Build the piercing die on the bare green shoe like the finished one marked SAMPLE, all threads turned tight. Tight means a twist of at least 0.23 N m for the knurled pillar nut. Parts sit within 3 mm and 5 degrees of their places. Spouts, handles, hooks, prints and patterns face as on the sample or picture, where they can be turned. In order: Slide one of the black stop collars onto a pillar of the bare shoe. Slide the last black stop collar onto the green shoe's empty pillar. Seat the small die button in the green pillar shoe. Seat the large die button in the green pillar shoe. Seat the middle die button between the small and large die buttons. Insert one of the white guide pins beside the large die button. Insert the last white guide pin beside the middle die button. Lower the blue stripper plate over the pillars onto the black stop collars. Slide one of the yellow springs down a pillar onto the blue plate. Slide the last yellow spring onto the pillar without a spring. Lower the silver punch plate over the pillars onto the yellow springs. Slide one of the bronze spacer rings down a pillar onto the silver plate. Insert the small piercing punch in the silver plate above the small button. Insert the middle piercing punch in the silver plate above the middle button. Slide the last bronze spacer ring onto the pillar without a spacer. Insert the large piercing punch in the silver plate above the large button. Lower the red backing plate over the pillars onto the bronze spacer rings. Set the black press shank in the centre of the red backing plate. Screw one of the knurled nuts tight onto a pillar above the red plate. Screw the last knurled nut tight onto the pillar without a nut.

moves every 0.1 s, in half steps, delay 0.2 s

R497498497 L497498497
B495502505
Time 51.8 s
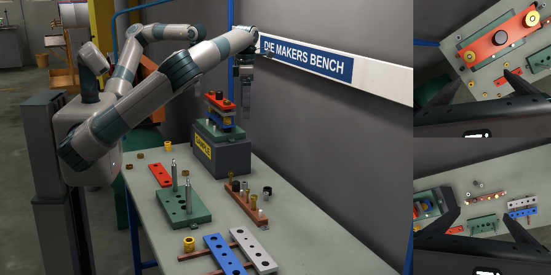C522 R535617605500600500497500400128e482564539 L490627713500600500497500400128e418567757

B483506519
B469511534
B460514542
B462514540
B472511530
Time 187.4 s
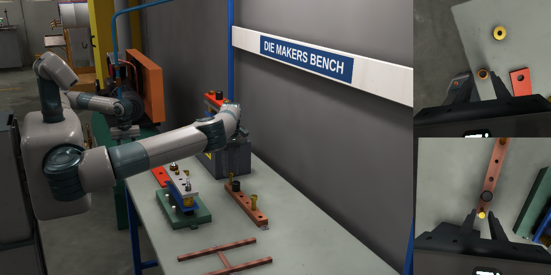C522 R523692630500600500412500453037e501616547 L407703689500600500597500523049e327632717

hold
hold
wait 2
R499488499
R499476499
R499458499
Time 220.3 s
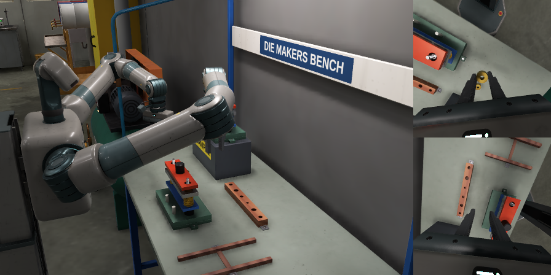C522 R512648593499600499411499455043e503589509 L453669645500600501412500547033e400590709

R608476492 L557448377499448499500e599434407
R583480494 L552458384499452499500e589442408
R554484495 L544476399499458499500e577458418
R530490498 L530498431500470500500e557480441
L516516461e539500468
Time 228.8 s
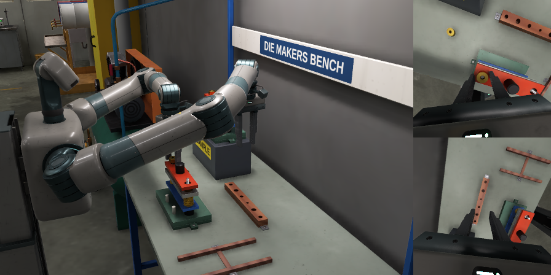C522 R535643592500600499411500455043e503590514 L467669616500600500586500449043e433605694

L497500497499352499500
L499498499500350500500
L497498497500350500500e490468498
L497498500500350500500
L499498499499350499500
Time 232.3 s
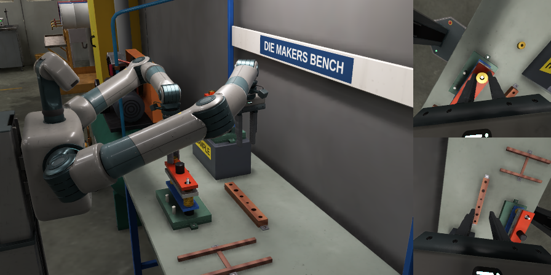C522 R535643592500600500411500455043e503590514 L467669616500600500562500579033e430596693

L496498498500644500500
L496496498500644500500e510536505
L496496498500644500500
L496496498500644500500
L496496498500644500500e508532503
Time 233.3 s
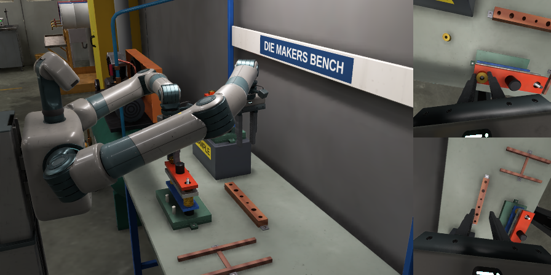C522 R535643592500600500411500455043e503590514 L467669616500600500555500417033e434608694

L496496498500644500500e509530498
L496496498500644500500
L496496498500644500500
L496496498500644500500e507530499
L496496498500620500500
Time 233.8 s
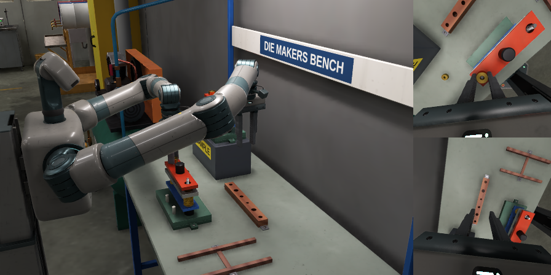C522 R535644592500600500411500455043e503590514 L467669616500600500451500413033e436615694

L496496498500578500500
hold
hold
L496496498500506500500
hold
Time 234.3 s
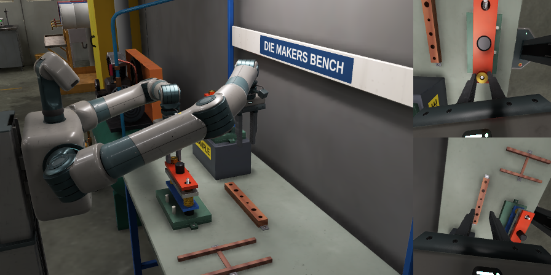C522 R535644592500600500411500455043e503590514 L467669616500600500414500449033e436617694

hold
L496496498500500500511
hold
hold
hold
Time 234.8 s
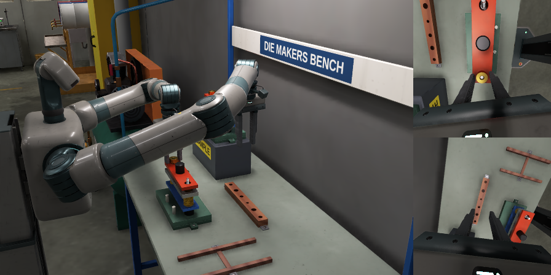C522 R535643592500600500411500455043e503590514 L466669616500600500413500450044e436617694

L500498500500492500500
L500498500500454500500
L499498499500410500500e496484501
L499498499500374500500
L497498497500358500500
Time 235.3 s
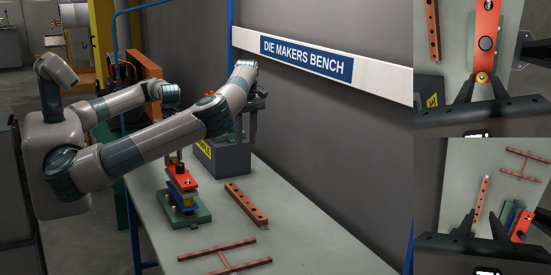C522 R535644592500600499411500455043e503590514 L467669616500600500425500434044e436617694

L499498499500352500500e493472501
L499498499500352500500
L497496500500352500500
L497498500500350500500e490472504
L497498500500350500500
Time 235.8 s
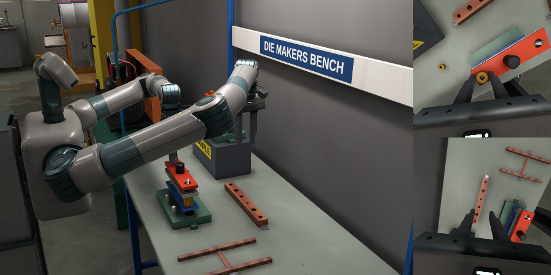C522 R535643592500600500411500455043e503590514 L467669616500600500506500400044e435612694

L499498499500350500500
L499498499499350499500e492470497
L499498499499350499500
L499498499499350499500
L497498497500352500500e492468497
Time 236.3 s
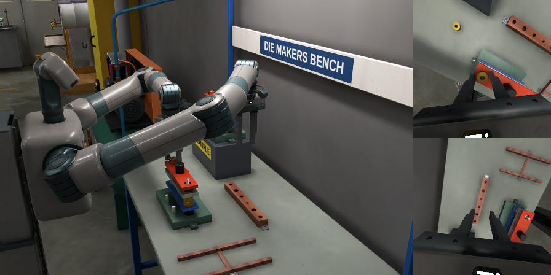C522 R535644592500600499411500455043e503590514 L467669616500600500593500464044e433604694

L499498499500352500500
L499498499500350500500
L497498500500350500500e490466495
L497498500499350499500
L497498500500350500500
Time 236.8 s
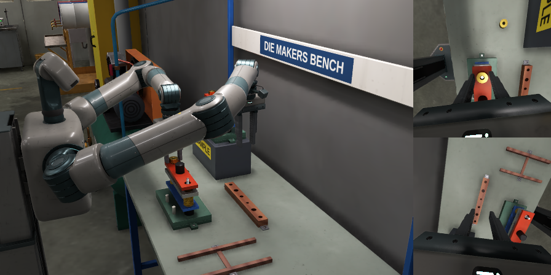C522 R535643592500600500411500455043e503590514 L467669616500600500584500554044e431599693

L497498497500350500500e491466492
L497498497500350500500
L499498499500352500500
L499498499500352500500e491462487
L499498499500352500500
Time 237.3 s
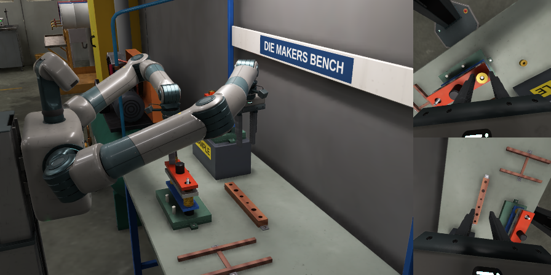C522 R535644592500600499411500455043e503590514 L466669616500600500485500599044e429590691

L499498499500350500500
L499498499500350500500
L497498500501350499500e491456481
L499498499500358500500
L499496499500396500500
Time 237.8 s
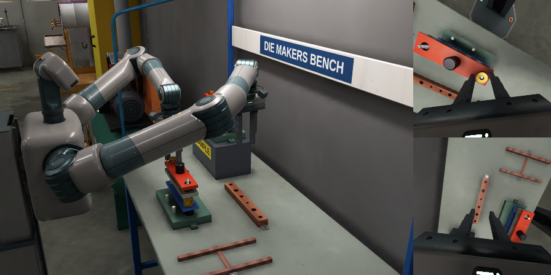C522 R535643592500600499411500455043e503590514 L467669616500600500407500536044e426582689

hold
L497498500
L497498500500494500460
L497498500500498500460
L496498498500500500467
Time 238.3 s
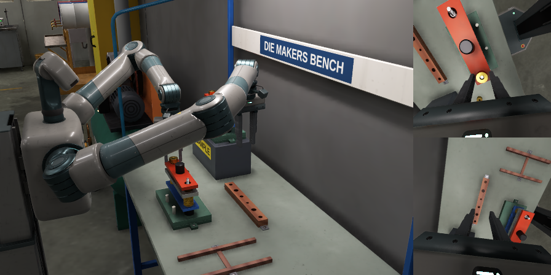C522 R535643592500600500411500455043e503590514 L467669616500600500400500492041e425577687

hold
L496498498500508500500
L496498498500546500500
L496498498500592500500
L496498498501626499500e513540515
L496498498501644499500
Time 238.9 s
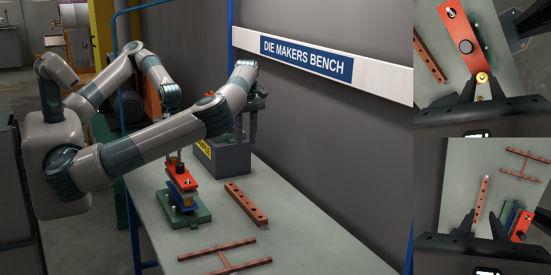C522 R535644592500600500411500455043e503590514 L467669616500600500400500504033e426579688

L496498498500648500500
L496498498500650500500e513546515
L496498498500652500500
L496498498500652500500
L496498498500652500500e512542511
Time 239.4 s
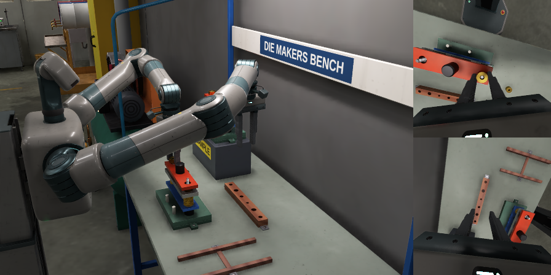C522 R535644592500600500411500455043e503590514 L467669616500600500439500579033e428586690

L496498498500652500500
L496498498500652500500
L496498498500652500500e511542509
L496498498500650500500
L496498498500650500500
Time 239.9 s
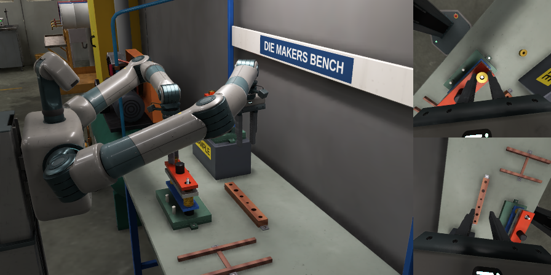C522 R535643592500600500411500455043e503590514 L467669616500600500547500588033e430596693

L496498498500650500500e511536504
L497498500500652500500
L497498500500652500500
L497496500501650499500
L497496500501650499500e510534502
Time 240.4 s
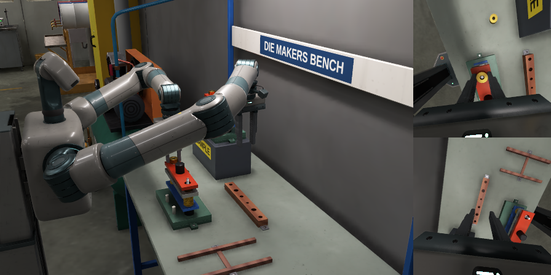C522 R535643592500600500411500455043e503590514 L467669616500600500600500503033e432603694

L497496500501650499500
L497496500501650499500
L497496500500650500500e508532501
L497496500500650500500
L497496500500650500500
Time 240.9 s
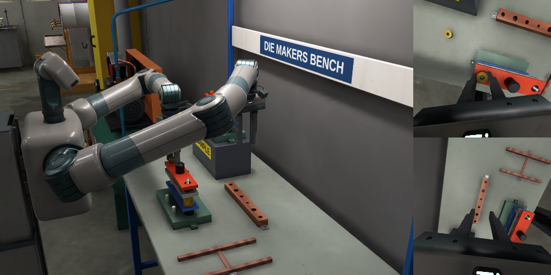C522 R535643592500600500411500455043e503590514 L467669616500600500561500421033e434608694

L497496500500648500500e509530498
L497496500500648500500
L497496500500650500500
L497496500500642500500e507524496
L496496498500604500500
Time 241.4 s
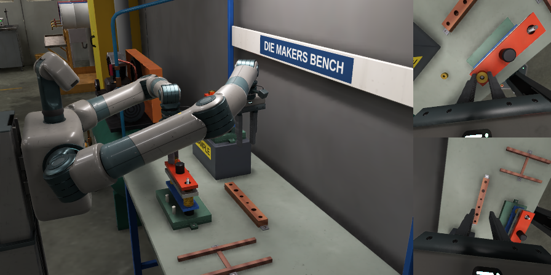C522 R535644592500600500411500455043e503590514 L467669616500600500462500407033e435614694

hold
L496496498500524500500
hold
hold
hold
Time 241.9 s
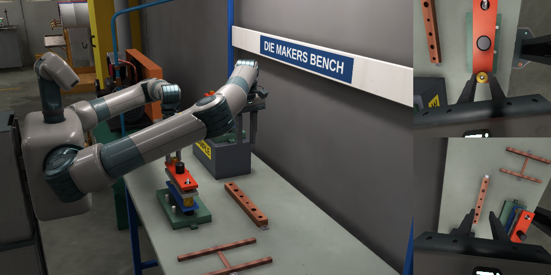C522 R535644592500600500411500455043e503590514 L467669616500600500413500450033e436617694

hold
L496496498500498500510
hold
hold
L499498499500500500500
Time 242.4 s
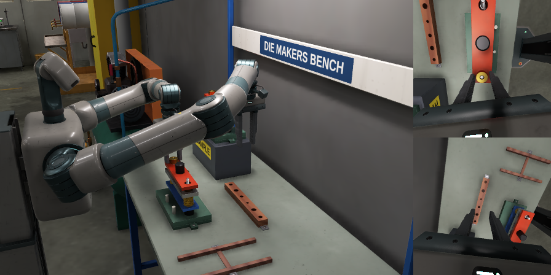C522 R535643592500600500411500455043e503590514 L466669616500600500413500451043e436617694

L501498499500476500500
L499498499500432500500
L499498499500388500500
L499498499500364500500e493478504
L499498499500354500500
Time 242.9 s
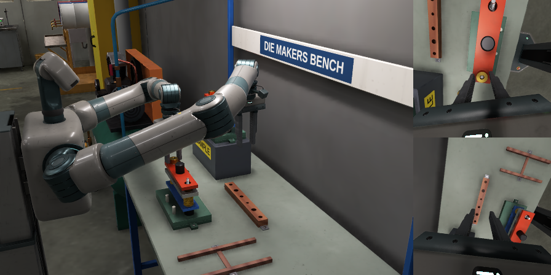C522 R535644592500600499411500455043e503590514 L467669616500600500425500434043e436617694

L499498499500352500500
L499498499500350500500e493474501
L497498500500350500500
L497498500500350500500e490468501
L496498498500352500500
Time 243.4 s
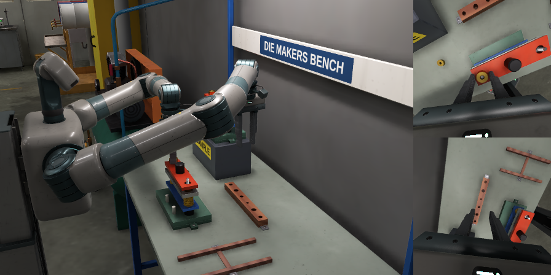C522 R535644592500600499411500455043e503590514 L467669616500600500526500404043e434610694

L497498497500352500500
L499498499500350500500e492470499
L499498499499350499500
L499498499499350499500
L499498499500350500500e492468497
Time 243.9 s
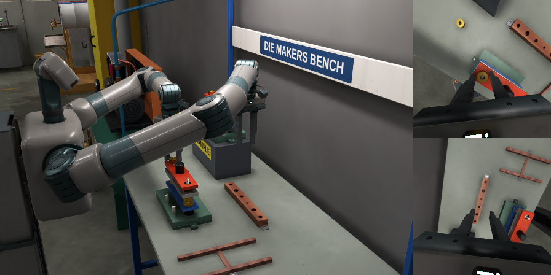C522 R535643592500600500411500455043e503590514 L467669616500600500597500474043e433604694

L499498499500350500500
L499498499500350500500
L497498500500352500500e489464494
L497498500500352500500
L499498499500350500500
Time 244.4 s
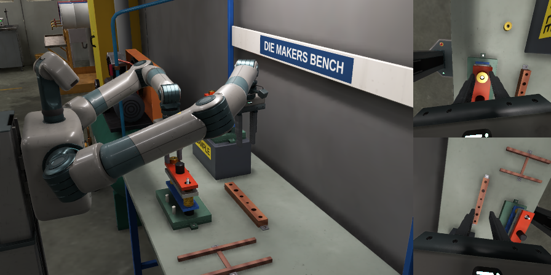C522 R535644592500600499411500455043e503590514 L467669616500600500571500571043e431597693

L499498499500350500500
L497498497500350500500
L499498499501350499500e491462490
L499498499501350499500
L499498499501352499500
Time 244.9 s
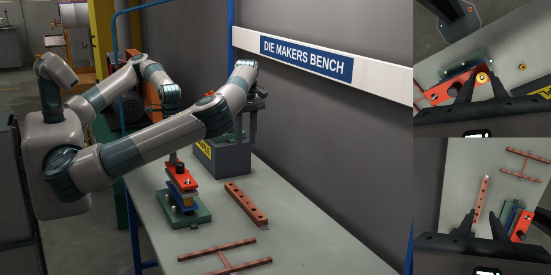C522 R535643592500600499411500455043e503590514 L467669616500600500474500597043e429590691

L496498498500352500500e490458485
L497498500499350499500
L497498500500350500500
L499498499500376500500
L499498499500420500500
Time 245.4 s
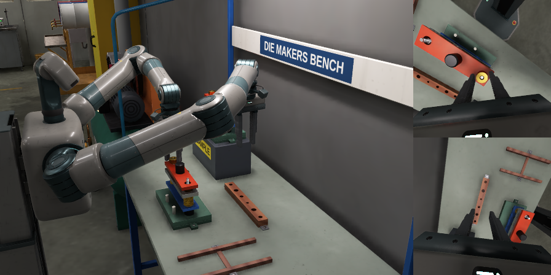C522 R535643592500600499411500455043e503590514 L467669616500600500404500527043e426581688

hold
hold
L497498500500496500460
L497498500500500500460
L499498499500500500465
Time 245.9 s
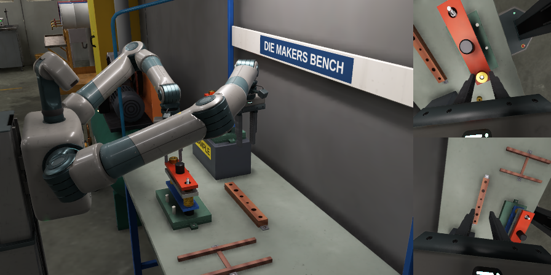C522 R535644592500600500411500455043e503590514 L467669616500600500400500492035e425578687

L496498498
L496498498500526500500
L496498498500570500500e507522507
L496498498500612500500
L496498498500636500500
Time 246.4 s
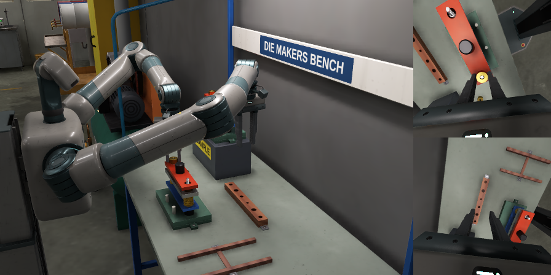C522 R535644592500600500411500455043e503590514 L467669616500600500400500504033e426579687

L496498498500646500500
L496498498500648500500e515544514
L496498498500650500500
L496498498500650500500
L496498498500652500500
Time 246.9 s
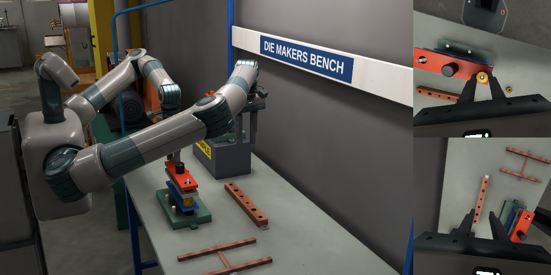C522 R535643592500600500411500455043e503590514 L467669616500600500439500579033e427586690

L496498498500652500500e514542509
L496498498500652500500
L496498498500650500500
L496496498500650500500e511538506
L496496498501650499500
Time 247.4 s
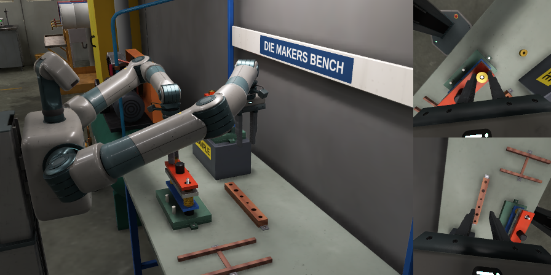C522 R535643592500600500411500455043e503590514 L467669616500600500547500588033e430595693

L496496498501652499500
L497496500501652499500e510536505
L497496500501652499500
L497496500500650500500
L497496500500650500500e510534502
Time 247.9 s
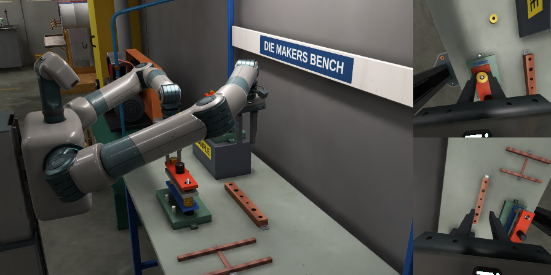C522 R535644592500600500411500455043e503590514 L467669616500600500600500503033e432602694

L497496500500650500500
L497496500500650500500
L497496500500650500500e508532501
L497496500500650500500
L497496500500650500500
